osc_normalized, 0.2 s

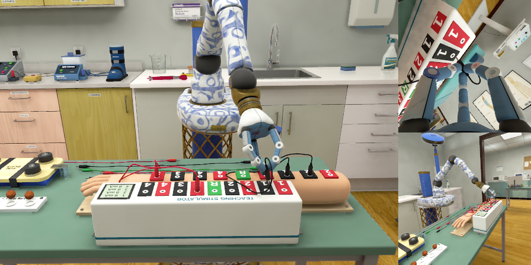R 709 122 976, 75 14 -65, 64 12 76, 7, tips 0 -15 146, 9 1 143, -10 2 143. Base. Camera 1356 -24 1297, -94 -1 -34, -1 100 -2

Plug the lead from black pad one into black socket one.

[-0.003, -0.012, -0.037, 0.000, 0.000, 0.000, 1.00, 0.000, 0.000, 0.000, 0.000, 0.000, 0.000, 0.000, 0.000, 0.000, 0.000, 0.000, 0.000]
